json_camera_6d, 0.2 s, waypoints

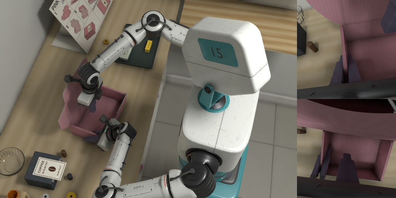R -234 41 1686, -6 51 86, 36 -79 50, 0. L -257 164 1730, -68 15 72, 36 -79 50, 9. Base. Camera 2399, 2 -53 -85
{"right": {"position": [-0.234, 0.041, 1.686], "rotation": [-0.929, -0.344, 0.135, 0.364, -0.787, 0.498], "gripper": 0.000}, "left": {"position": [-0.257, 0.164, 1.730], "rotation": [-0.640, -0.601, -0.479, 0.363, -0.785, 0.502], "gripper": 0.009}, "base": [0.000, 0.000, 0.000]}

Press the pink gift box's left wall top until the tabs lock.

{"right": {"position": [-0.255, 0.078, 1.666], "rotation": [-0.928, -0.354, 0.119, 0.364, -0.785, 0.502], "gripper": 0.000}, "left": {"position": [-0.258, 0.169, 1.734], "rotation": [-0.645, -0.601, -0.472, 0.362, -0.785, 0.503], "gripper": 0.007}, "base": [0.000, 0.000, 0.000]}
